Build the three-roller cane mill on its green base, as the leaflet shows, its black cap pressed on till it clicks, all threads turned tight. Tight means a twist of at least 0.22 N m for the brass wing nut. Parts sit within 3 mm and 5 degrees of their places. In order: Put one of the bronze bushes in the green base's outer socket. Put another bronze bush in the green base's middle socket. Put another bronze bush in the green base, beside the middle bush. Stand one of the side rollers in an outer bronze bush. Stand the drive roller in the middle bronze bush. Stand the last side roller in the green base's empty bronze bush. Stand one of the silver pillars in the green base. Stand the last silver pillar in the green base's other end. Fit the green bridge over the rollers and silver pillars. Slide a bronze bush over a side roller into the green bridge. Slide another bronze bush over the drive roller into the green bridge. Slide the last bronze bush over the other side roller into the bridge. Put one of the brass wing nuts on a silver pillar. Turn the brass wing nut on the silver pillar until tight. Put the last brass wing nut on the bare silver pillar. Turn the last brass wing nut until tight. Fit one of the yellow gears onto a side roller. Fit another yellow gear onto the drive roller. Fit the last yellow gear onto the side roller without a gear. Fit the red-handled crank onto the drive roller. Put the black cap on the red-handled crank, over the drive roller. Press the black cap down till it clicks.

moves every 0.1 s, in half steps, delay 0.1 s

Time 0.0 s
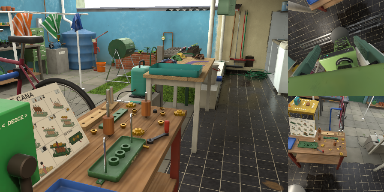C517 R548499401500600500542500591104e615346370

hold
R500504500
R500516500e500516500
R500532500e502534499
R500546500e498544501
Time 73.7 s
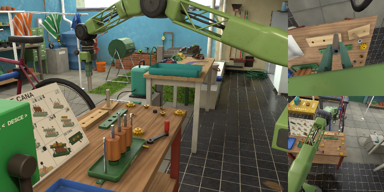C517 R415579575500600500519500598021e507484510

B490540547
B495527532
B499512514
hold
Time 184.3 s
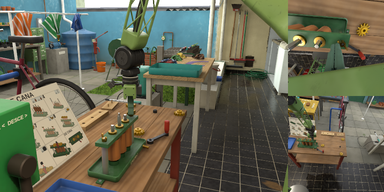C517 R485599493500600500495500600000e526432462

R482502545500472500500
R508500548500474500500
R528500539500474500500
R543500517501472502500
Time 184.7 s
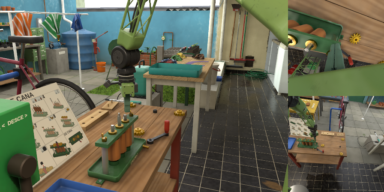C517 R485599501501600500475500597000e527434467

R548500497501472502500
R539500472500474500500
R521500455499474498500
R497500452499472498500
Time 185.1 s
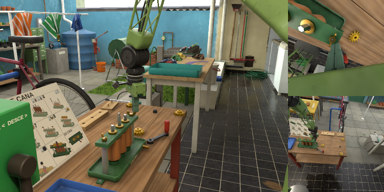C517 R493599497500600500456500590000e530431466

R474500460500472500500
R456500481500474500500
R451502501500474500500
R460502526500472500500
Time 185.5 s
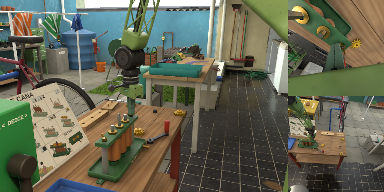C517 R485599492501600500439500579000e526432462

R477500544500472500500
R501500549500474500500
R520500542500476500500
R519500526501484502500
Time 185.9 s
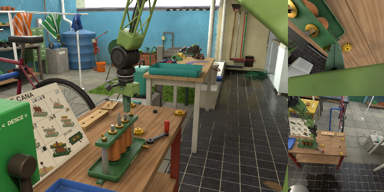C517 R484599501501600500424500565000e527434467

hold
hold
hold
hold
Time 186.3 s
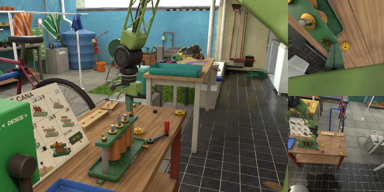C517 R485599503500600501423500563000e528434468

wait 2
R500488500
R501478497500500500521
R506478487
R511490476
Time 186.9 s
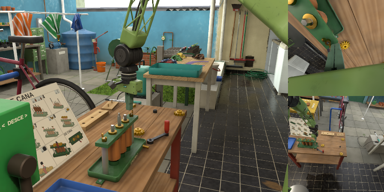C517 R486596502500600501423499563008e529431466

R510504475
R508512480
R505520489
R502524496499506498500
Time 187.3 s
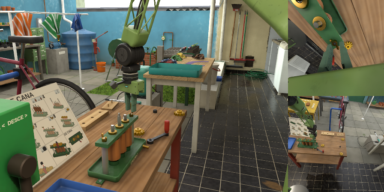C517 R488597497500600501423500563021e528431465

R500516500500534500500
R500506500500566500500
R500498500500580500500
R500500500500582500500
